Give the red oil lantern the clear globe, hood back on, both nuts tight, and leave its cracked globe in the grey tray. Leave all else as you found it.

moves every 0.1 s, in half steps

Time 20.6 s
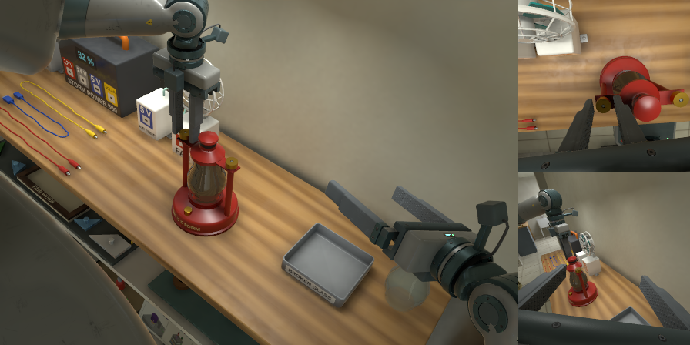C542 R555620375461524589590530532128e592649244 L478652440499600500583501444035e394594431

L500498498500638498500e504492501
L500498498500638498500
L500498498500638500500
L499498496500638500500
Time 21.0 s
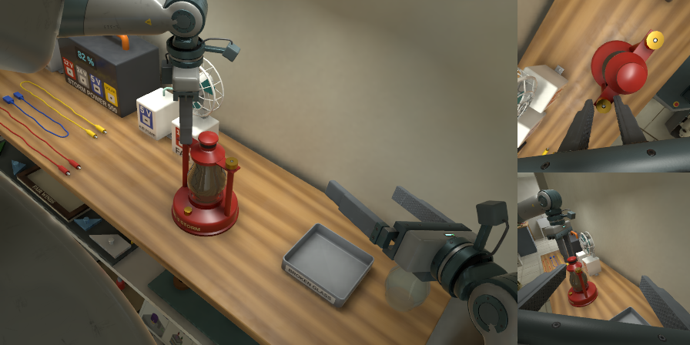C542 R555620375461524589590530532128e592649244 L478652440500600500501500400035e394593431

L500498498500636500500
L500498498500636500500
L498498498500638500500
L500498498500638500500e502492502
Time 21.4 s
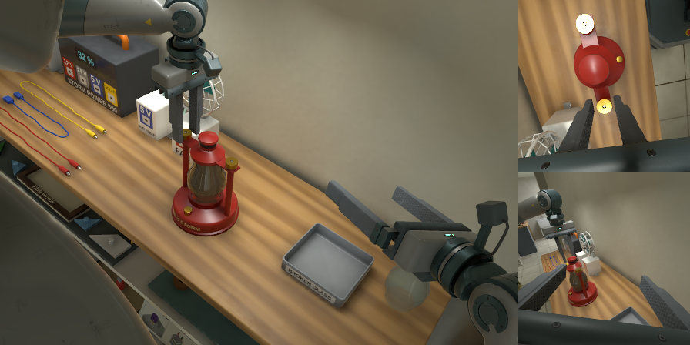C542 R555620375461524589590530532128e592649244 L478652440500600500433500426035e394593431

L500498498500638500500
L500498498500636500500
L500498498500638500500
L498498498500594500465
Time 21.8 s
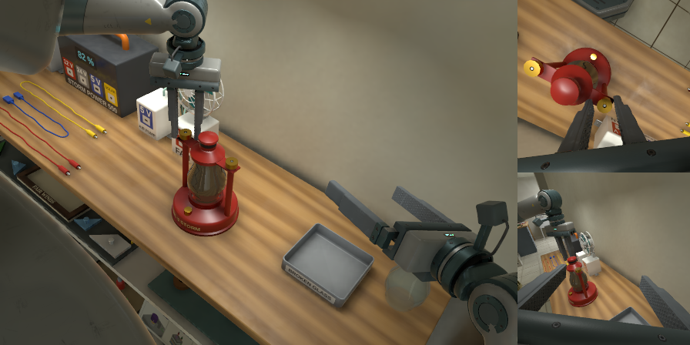C542 R555620375461524589590530532128e592649244 L478652440500600500401500513035e394592431

L498498498500506500500
L499498496500422500500
L501496496500378500500e504498501
L501496496500364500500
